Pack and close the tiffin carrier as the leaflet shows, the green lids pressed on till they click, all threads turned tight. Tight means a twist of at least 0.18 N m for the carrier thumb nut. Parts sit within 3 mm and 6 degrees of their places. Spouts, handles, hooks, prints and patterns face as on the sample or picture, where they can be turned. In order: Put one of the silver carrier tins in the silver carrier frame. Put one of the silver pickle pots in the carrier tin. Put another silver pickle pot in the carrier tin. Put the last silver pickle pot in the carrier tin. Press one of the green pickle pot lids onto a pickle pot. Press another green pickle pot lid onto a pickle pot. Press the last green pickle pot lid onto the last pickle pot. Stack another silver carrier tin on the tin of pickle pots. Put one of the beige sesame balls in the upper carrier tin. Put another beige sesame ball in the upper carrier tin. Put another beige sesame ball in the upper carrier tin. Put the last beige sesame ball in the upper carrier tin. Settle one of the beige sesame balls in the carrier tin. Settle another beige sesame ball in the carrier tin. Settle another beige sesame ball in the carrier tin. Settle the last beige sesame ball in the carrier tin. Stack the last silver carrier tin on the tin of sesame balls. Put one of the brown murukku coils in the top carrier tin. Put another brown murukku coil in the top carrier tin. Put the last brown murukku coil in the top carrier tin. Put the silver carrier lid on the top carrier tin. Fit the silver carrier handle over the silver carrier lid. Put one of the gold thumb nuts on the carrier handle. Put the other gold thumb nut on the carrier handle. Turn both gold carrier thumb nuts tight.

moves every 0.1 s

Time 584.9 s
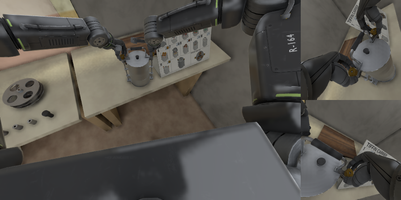C563 R501606372500600499501501600023t512521605i520555605m505557605r492534548l482534543e566532319 L463606366500600498474498403022t513478604i521443605m505443605r492466548l482466543e407536293

R502500498500429500500t499499499 L501498500502429500500i500498500
R501499498500431501500i500502500m501500500r500500502l500500501 L500498500502430501500e548494521
R501498500501438502500t501499500r500500503l501498502 L500498499502437501500t500501500i499500500r500500502l500500501
R500497501502456503500t501500500l500499504 L500498499501455501500r500500503l501502502
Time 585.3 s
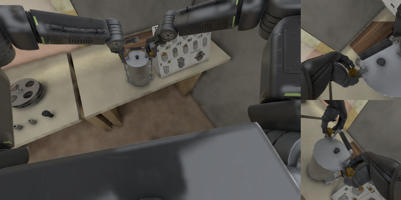C563 R502607371502600498435503576026t512520604i520558605m505558605r492534549l482534544e575534317 L462606367501600499544499410026t513480604i521441605m505442605r492466548l482466543e418534299

hold
Rr500500502 Lr500500503l501502502
Rm500501500l500500502 Lr500500503l500500503
Ll500499503
